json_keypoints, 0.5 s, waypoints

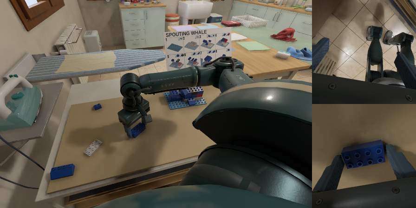R 389 -252 854, 0 0 -100, -8 100 0, 71. L 301 282 1125, 0 0 -100, 0 -100 0, 110. Base. Head -45 43. Camera 88 -59 1308, 52 -52 -68, -71 -71 0
{"right": {"points": [388.6, -252.0, 974.0, 392.7, -298.1, 854.2, 385.4, -206.9, 853.8]}, "left": {"points": [300.5, 281.8, 1245.5, 300.6, 216.8, 1125.5, 300.6, 346.8, 1125.5]}, "base": [0.0, 0.0, 0.000], "head": [-0.787, 0.743]}

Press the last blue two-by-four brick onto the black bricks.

{"right": {"points": [388.9, -252.7, 973.0, 392.5, -288.8, 853.2, 386.9, -217.6, 852.8]}, "left": {"points": [300.6, 281.9, 1245.3, 300.6, 216.9, 1125.3, 300.6, 346.9, 1125.3]}}
